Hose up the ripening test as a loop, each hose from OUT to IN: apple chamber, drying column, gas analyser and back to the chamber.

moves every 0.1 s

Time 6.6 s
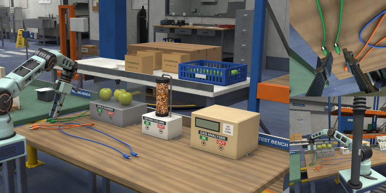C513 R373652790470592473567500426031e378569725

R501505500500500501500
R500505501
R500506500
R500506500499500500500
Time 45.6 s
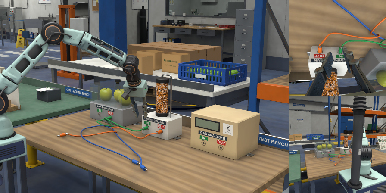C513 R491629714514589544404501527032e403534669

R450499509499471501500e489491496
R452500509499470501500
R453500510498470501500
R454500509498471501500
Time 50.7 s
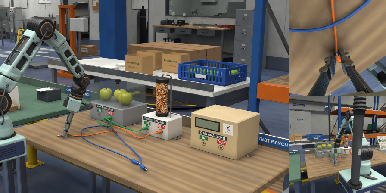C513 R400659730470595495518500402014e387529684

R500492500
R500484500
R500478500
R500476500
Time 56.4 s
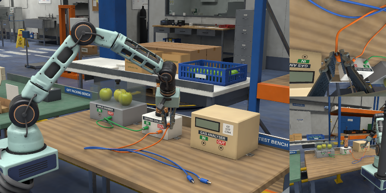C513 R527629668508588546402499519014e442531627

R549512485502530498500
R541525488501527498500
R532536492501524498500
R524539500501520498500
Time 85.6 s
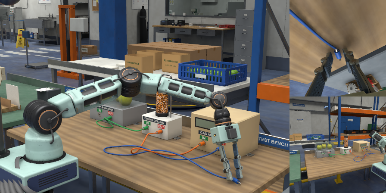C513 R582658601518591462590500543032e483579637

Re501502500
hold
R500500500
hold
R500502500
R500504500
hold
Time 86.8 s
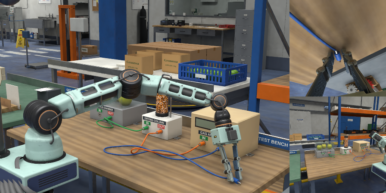C513 R583659601518591462590500543019e484580637

hold
hold
hold
R500500500
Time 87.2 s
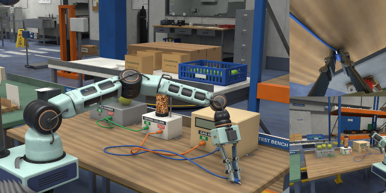C513 R583659601518591462590500543014e484580637

R500493500
R500484500
R500477500
R500475500
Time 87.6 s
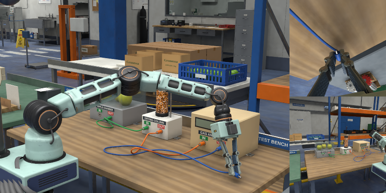C513 R582652601518591462590500543014e483577636

R500478500
R501481500
R500489499
hold
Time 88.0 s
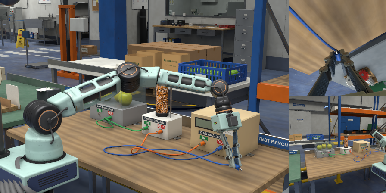C513 R582645601518591462590500543014e482573635

hold
hold
B500502500
B500508500
B500515500
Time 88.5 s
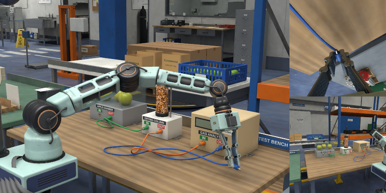C513 R581646602518591462590500543014e481573636

B500522500
R500500501 B500528500
B500531500
B500531500
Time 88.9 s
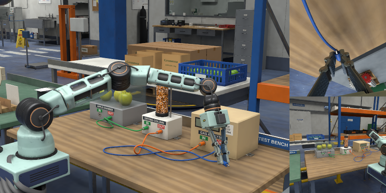C513 R572646611518590462590500543014e473573644

B501529500
B501526500
B500519500
B500511500
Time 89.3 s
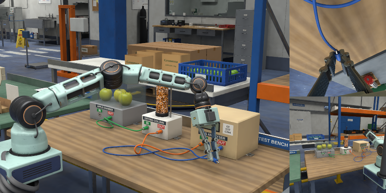C513 R564646618518590461590500543014e465573651

hold
hold
hold
hold
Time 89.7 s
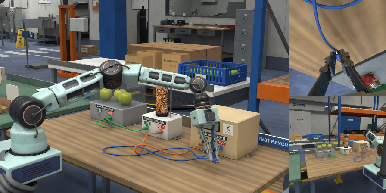C513 R564646618518591462590500543014e464573652

hold
R497488503500499500500
R493476508500497500500
R486468516500495500500
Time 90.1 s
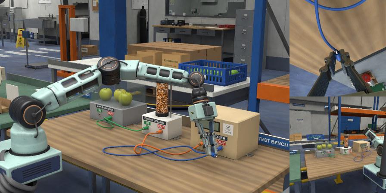C513 R562639620520591462589500546014e462570653

R479468522500493500500
R470474532500491501500
R463482540500489501500
R461492543499488500500e453477528
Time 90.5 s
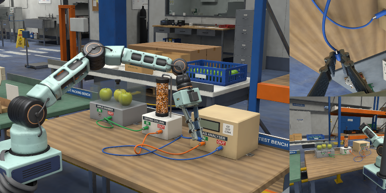C513 R549629635526591466581499559014e446556663

R460498544499488500500
R459500545500487501500
R459499544500486501500
R459500545500485501500
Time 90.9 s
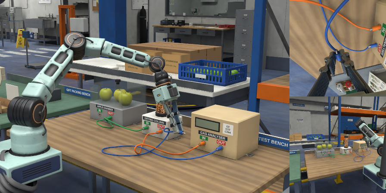C513 R531629655532590472567499574014e425547671

R458500546500484501500
R459500544500484501500e458486503
R459500544500484501500
R459501545500483501500
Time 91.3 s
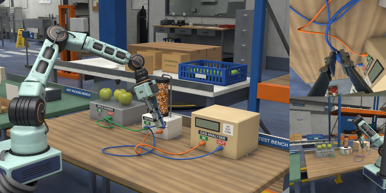C513 R512629675538590480547500589014e406540672

R459501546500483500500
R458500546500482500500
R459500545500482501500
R459500545500483501500
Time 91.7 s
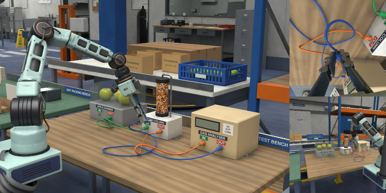C513 R494629695542590491521500598014e391535669

R460500545500483501500
R459501545500482500500
R459501545500482500500e479497495
R459500545500482501500e482499496
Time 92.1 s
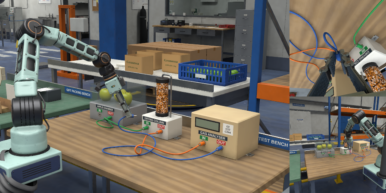C513 R476629715543590502494500600014e381533666

R458500546500482501500
R459500545501483500500
R459500546501483500500
R459501546500483501500
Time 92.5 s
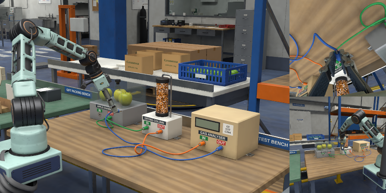C513 R458629735541590513469501595014e375533665

R459501544500484501500
R458500545501484501500
R458500546501485500500
R459500546501486500500e492512511
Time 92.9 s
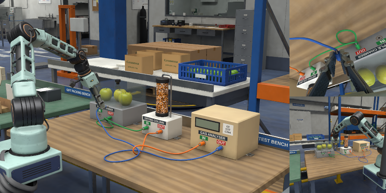C513 R439629755537590522447501585014e372536667

R459501545500486501500e493514512
R460505544501487501500
R463512541501488500500
R471524533501489500500
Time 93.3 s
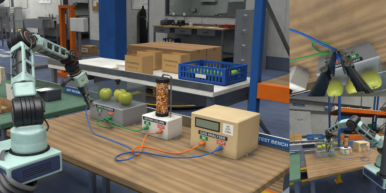C513 R422633773532590528432501573014e369544674

R480534525501491500500
R494536520501493501500
R505531518501495501500
R511523516
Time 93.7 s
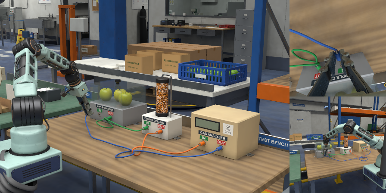C513 R421647782529590532426500567014e371553681

R511516514
R507508508
R503503503
hold
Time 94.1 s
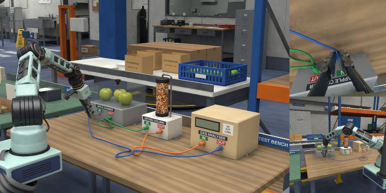C513 R423650785529590532426500567014e375558685

hold
R503500504
R506501508501500499500
R507501509
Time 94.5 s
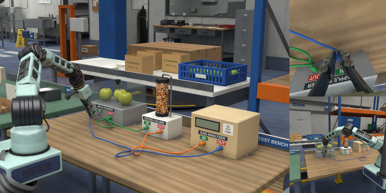C513 R425651787529590533426500567014e376559686

R505500506
R504500505
R503500504
R503500504
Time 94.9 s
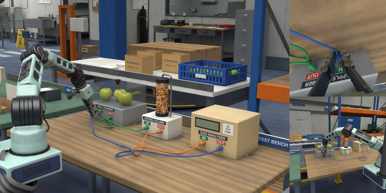C513 R427651789530590533426500567014e377561687

R504500504
R504500505
R504500505
hold
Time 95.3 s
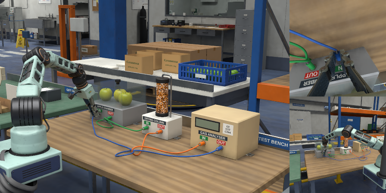C513 R428651791529590532426500567014e379564688

R502500503
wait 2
R505499506
R509498509
R513498513
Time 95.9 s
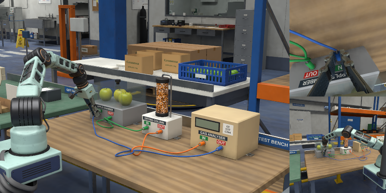C513 R429651792529590531426500567014e381565689

R514497513
R516497515
R517497516
hold
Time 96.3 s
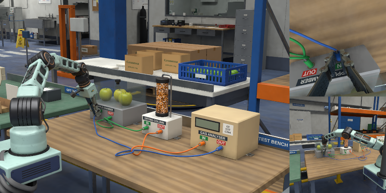C513 R430651793527592529426501567014e385569691

R513497512
R507498507
R502499502
R499499499
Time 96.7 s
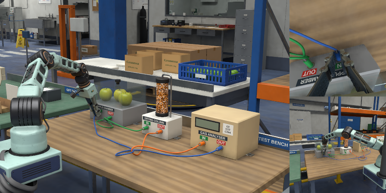C513 R430651793528591531426500567014e383566690

R498499497
R498499497
hold
hold
R499499499
